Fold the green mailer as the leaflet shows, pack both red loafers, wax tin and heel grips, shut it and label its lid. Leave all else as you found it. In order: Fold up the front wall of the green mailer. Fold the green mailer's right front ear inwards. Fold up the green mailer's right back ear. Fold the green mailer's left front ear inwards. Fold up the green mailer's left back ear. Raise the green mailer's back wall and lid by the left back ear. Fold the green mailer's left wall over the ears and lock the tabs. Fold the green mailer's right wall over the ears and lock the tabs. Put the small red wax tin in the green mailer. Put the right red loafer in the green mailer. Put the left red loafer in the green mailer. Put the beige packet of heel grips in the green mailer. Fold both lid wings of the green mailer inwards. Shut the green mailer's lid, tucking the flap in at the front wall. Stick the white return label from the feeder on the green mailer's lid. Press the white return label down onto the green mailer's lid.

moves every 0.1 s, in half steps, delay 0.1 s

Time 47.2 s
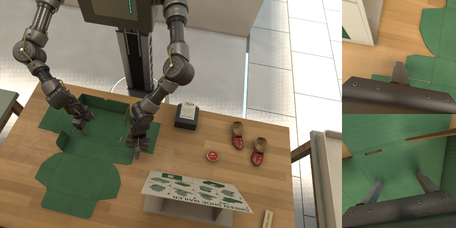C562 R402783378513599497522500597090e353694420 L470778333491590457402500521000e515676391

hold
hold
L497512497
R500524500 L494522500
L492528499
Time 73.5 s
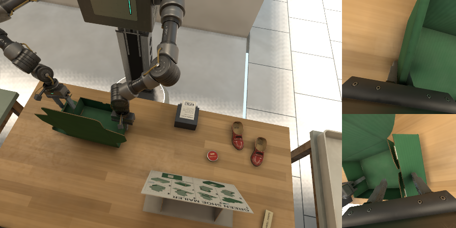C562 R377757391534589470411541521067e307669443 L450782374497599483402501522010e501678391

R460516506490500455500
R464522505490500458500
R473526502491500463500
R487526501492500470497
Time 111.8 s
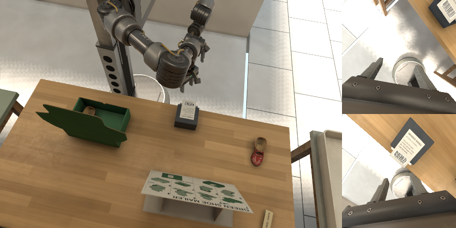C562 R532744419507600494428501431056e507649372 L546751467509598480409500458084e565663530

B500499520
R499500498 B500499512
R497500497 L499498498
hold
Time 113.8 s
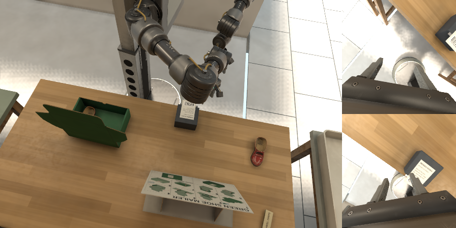C562 R560744397506600493420501440056e531649353 L580751443507597479405500470084e607663504

L502502499 B571499461
B573498458
B573498456
B573498456
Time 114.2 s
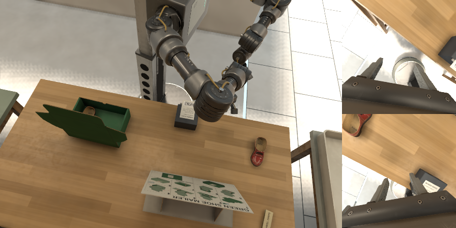C562 R575744376505600492413501450056e541649336 L601751419504598478402500482084e635663477

B573498457
B572498457
B570498458
B566498460
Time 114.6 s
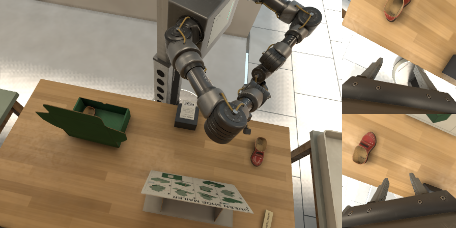C562 R587744353504600492408501461056e548649318 L618751393501598478400500494084e659663447

B564498462
B559498465
B553498469
B547499473
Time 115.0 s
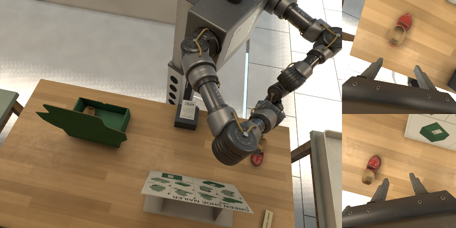C562 R594744336503600491405501470056e552649306 L628751373499598478400500503084e672663425

B541499477
B534499480
B526499484
B519500490
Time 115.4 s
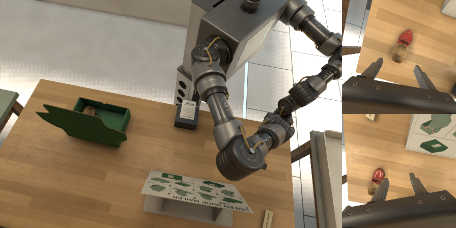C562 R598744322503600491403501477056e554649294 L634751356498598478401500510084e684663402

L498498504 B511500495
hold
R501498504
hold
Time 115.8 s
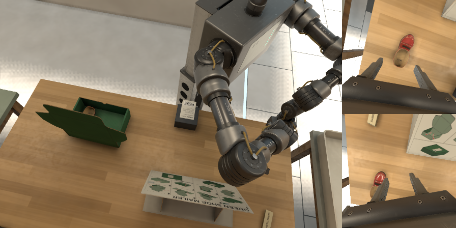C562 R599744320503600491403501478056e555649292 L636751354497598478401500511084e686663399

hold
hold
hold
hold
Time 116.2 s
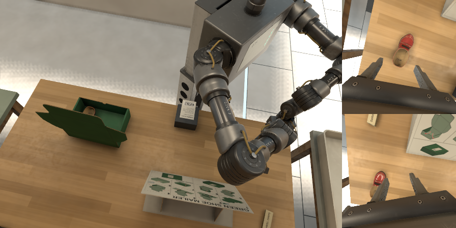C562 R599744320503600491403501478056e555649292 L635751354498598478401500511084e685663399

R498498501
hold
hold
R518518463500512500500 L490522485500512500500
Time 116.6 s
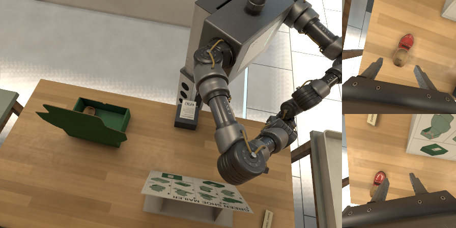C562 R599744320503600491403501478056e555649292 L635751354498598478401500511084e685663399

R535534427500524500500 L478546472502522499500
R543542409500528500500 L471558464503526500500
R541542408500528500500 L474552464503526500500
R543542409500528500500 L484532479500518500500
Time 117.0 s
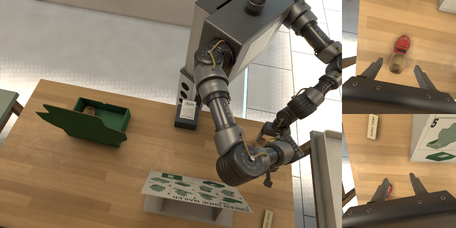C562 R607752303501600491400500496056e556655292 L630761348494598481404500528084e679669396

R544542414500528500500e537524505
R544542414500528500500 L501500502
R545540412499528498500
R544542411499530498500
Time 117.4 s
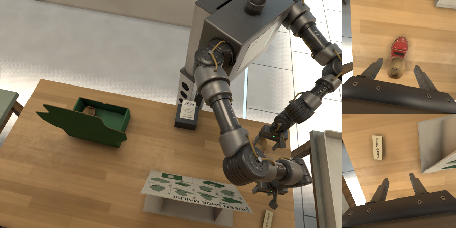C562 R616760285499600492401500516056e564661294 L630763347494598480405500531084e678670395

R543542409500530500500
R540540415498528501500
R539536423498524501500e588542545
R530526447497518500500
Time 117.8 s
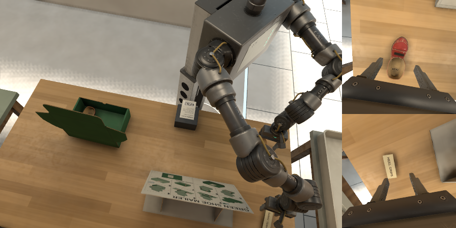C562 R623769267496600493407499536056e580670300 L630763347494598480405500531084e678670395

R517510474
R505502493499502498500
hold
hold
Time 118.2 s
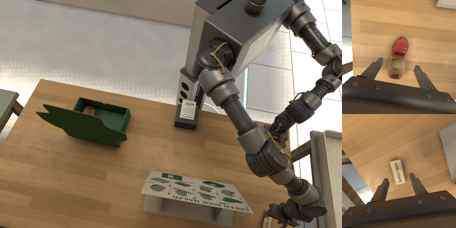C562 R626770264496600492408500539056e585672303 L630763347493598480405500531084e678670395

hold
hold
L500500503
R498498501 L500498503
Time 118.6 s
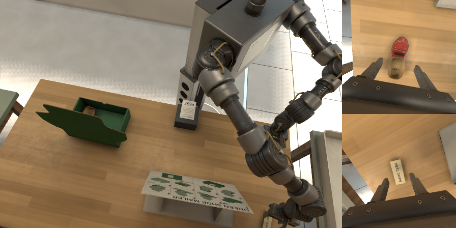C562 R626770264496600492408500539056e585672303 L630763347493598480405500531084e678671395

hold
hold
hold
L500538500500502500500
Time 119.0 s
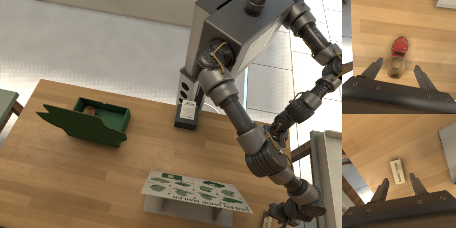C562 R626770264497600492408500539056e584672303 L630763347494598480405500531084e678670396

L502576499500504500500
L500584500500504500500
L502566499500504500460
R500500500 L502538499
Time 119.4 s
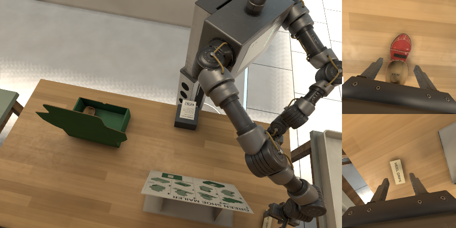C562 R626770264497600492408500539056e584672303 L630776347493598481406500533084e676679396

L500516500
hold
hold
hold
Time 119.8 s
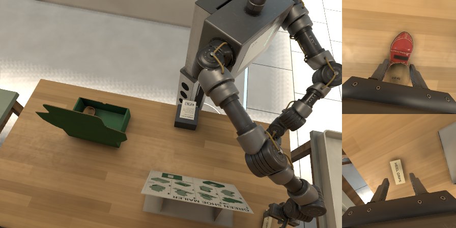C562 R626770264497600492408500539056e584672303 L630780347493598481406500534053e675682396

hold
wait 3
L498500501500500500490
hold
L497498500
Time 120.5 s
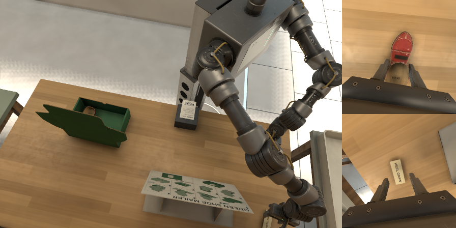C562 R626770264497600492408500539056e584672303 L630780347493598481406500534050e675682396

hold
hold
hold
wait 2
R503532497500500500497
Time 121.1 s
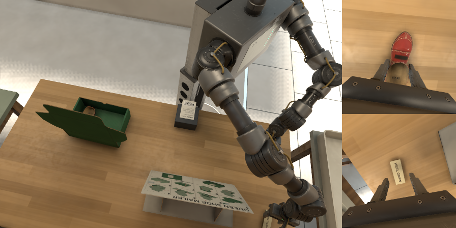C562 R626770264497600492408500539056e584672303 L630780347493598481406500534050e675682396

R505564493
R505566496
R506544498
R503522500499500498497
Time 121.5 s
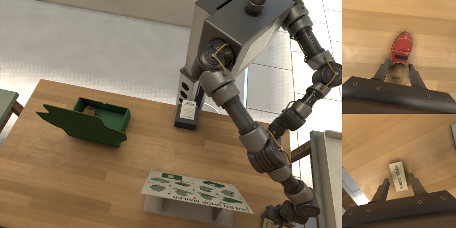C562 R627782263496600492408500539053e591684310 L630780347493598481406500534050e675682396

R498510501
R497502500500502500497
hold
R500502500500500500497
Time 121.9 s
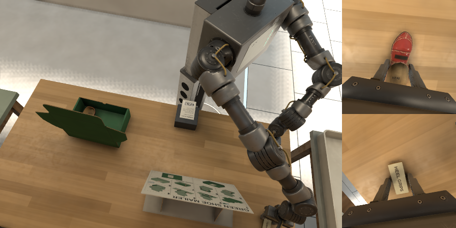C562 R626783263497600492408500540047e592685311 L630780347493598481406500534050e675682396

L501500502
R500500500498500501497
hold
R501500502500500500497
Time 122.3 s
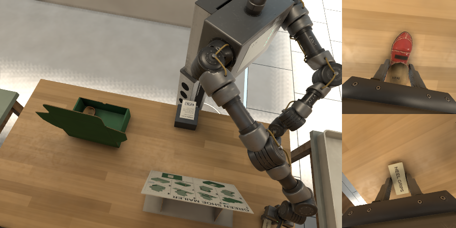C562 R626783263496600492408500539041e592686312 L630780347493598481406500534050e675682396

hold
R500498500500500500497
hold
R500498500500500500497
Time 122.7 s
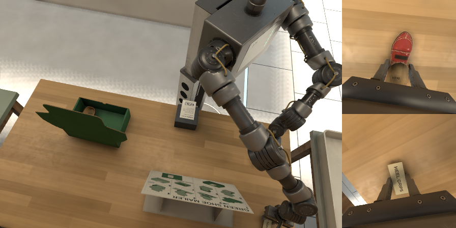C562 R626783263496600492408500539035e592686311 L630780347493598481406500534050e675682396

hold
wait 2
R500476503 L500472500
R500452506 L501444502500498500500
R500424521 L509422508500492500500
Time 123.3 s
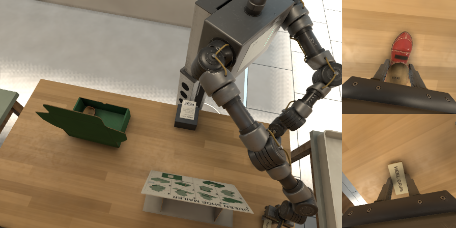C562 R627780263496600492408500539034e589680308 L630776347493598480406500534050e676678396

R497416542500496500500 L521418521500484500500
R488420559500484500500e431416452 L547430541500470500500
R472438575500472500500e428430457 L568450563500454500500
R459456587501460502500e422448465 L582464572500446500500e573472550
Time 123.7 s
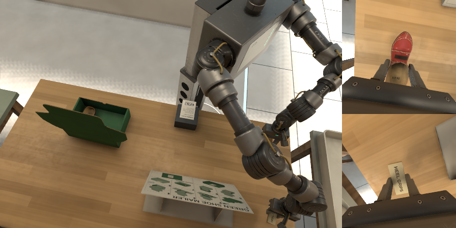C562 R625765272497600491405500533034e575664298 L637761353496598479402500518050e687670401

R451464593503454500500e427462471 L584468575500444500500
R447470594503452500500 L582468575503444500500
R446472596501450502500 L582466575502444499500e555448548
R447472594501450502500 L580466573502444499500e548442546
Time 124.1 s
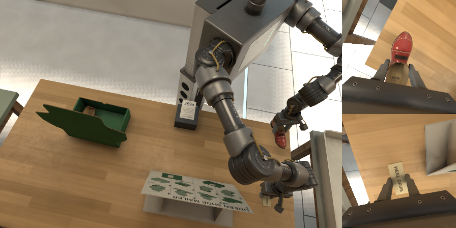C562 R617758289500600491400500505034e564659294 L652755366503598479401500483050e698665410

R446472596501450502500 L578468570500446500500e544444547
R446472596501452502500 L549482547501466502500e529466536
R446474596501452502500
R446474593503452500500 L501500502502498499500
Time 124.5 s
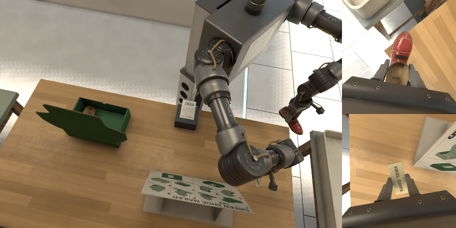C562 R605751311503599490406500466034e555653292 L666749380510598482413499450050e706655419

R448476586504454502500
R467484556501470502500
R487494525
hold
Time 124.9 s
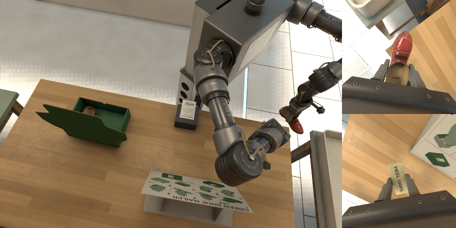C562 R596746325506599492418500443034e554651292 L666749379511598482413500450050e706655419

R500502500503500503500
hold
hold
hold
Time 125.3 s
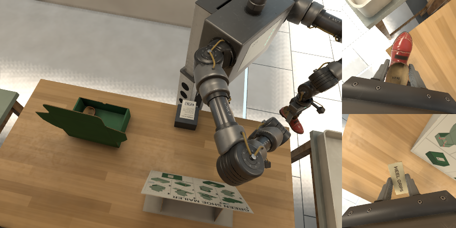C562 R596747325505600493418500443034e554651292 L666749379511598482413500450050e706655419

hold
B498500501
B493500504
B486500509
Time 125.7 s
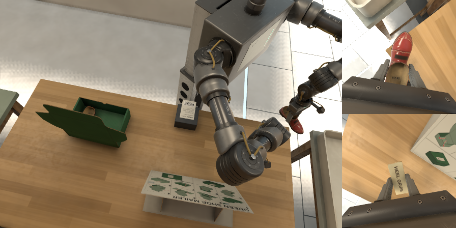C562 R596747325505600493418500443034e554651292 L666749380510598482413500450050e705655420

R497498503499500498500 B478500515
B470499520
B463499525
R500498506 B457499528
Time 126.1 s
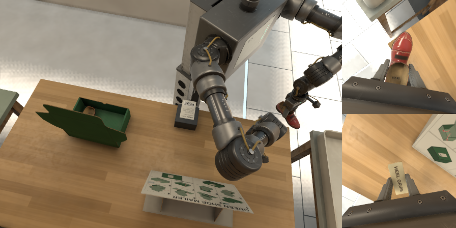C562 R594747333505600493421500439034e554651300 L662749391511598483416500446050e698655435

B451499531
L498498501 B445498536
B439498539
B436498540
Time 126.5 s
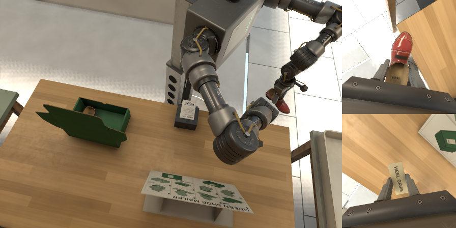C562 R590747348506600494426500433034e553651310 L652749411513598484421500439050e687655455

R498498501 B432497542
B429497546
L500500500 B426497547
B427497546
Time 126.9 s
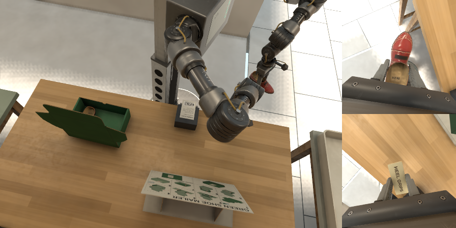C562 R579747372507600494436500423034e547651331 L632749444515598485430500429050e656655496

B425496548
B425496547
B426497545
B429497543
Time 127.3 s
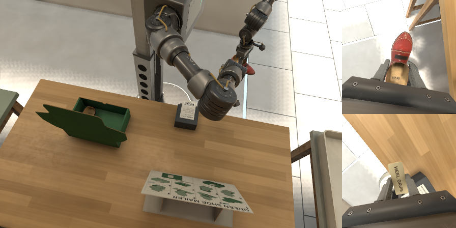C562 R566747395507600495448500415034e539651349 L608749473517598488441500419050e624655528

B433497542
B435497541
B440498537
B444498535
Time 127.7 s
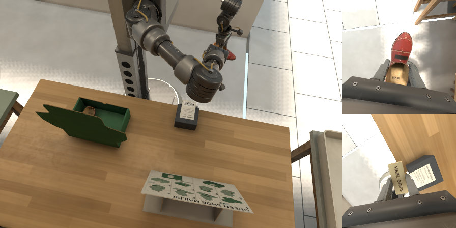C562 R550747413508600496459500409034e530651364 L583749495518598490451500413050e593655552

B451498531
B456498528
L503500497 B464499522
B470499517
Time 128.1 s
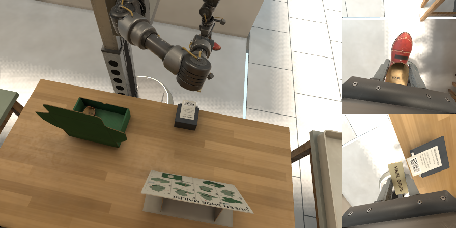C562 R538747424509600497467500405034e524651374 L563749510519598491459500409050e570655566

R500500497 B478499512
B486499509
L502500499 B494499504
hold
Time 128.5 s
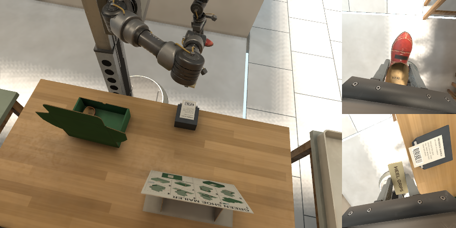C562 R532746428509600497470500405034e520651376 L555749514520598492462500407050e563655569

hold
hold
R498500501
hold
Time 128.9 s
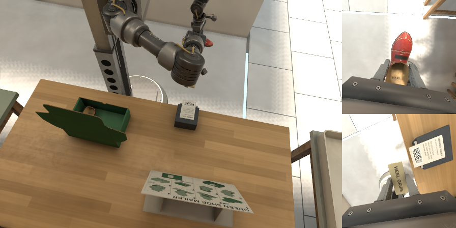C562 R533747428508600497470500404034e520651376 L555749514519598492462500407050e562655570

hold
hold
B500500500
B500500497
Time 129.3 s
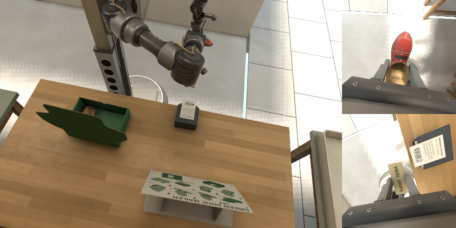C562 R533747428509600497471500404034e520651376 L555749514519598492463500407050e562655570

B500500492
B500500485
B500500478
B500500472
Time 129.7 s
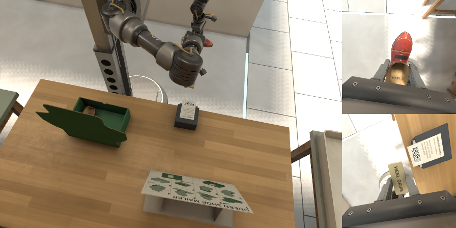C562 R531747426508600497468500405034e516651374 L555749511519598492460500408050e564655565

R499500498 B500500465
L499498498 B500500459
L499498498 B500500453
R499500498 B501500448
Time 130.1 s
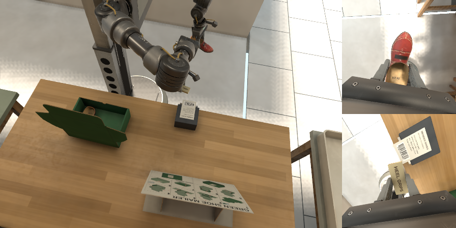C562 R521747417508600496458500409034e499651366 L555749499518598490450500413050e570655551

B501500443
R499500498 B500500438
L499500498 B500500434
B500500428
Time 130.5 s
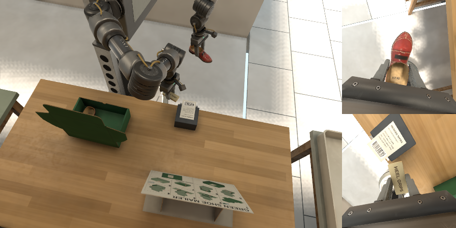C562 R505747404507600495443500418034e474651358 L552749480516598487436500423050e576655527

R497498500 B500500424
B500500421
B500500418
L500498500 B500500416
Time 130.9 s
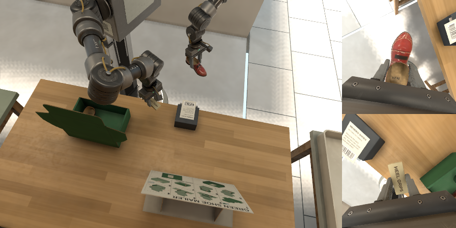C562 R484747394506600494428500430034e448651355 L545749459513598484423500437050e577655504

L500498500 B500500414
B500500412
B500500412
B500500412
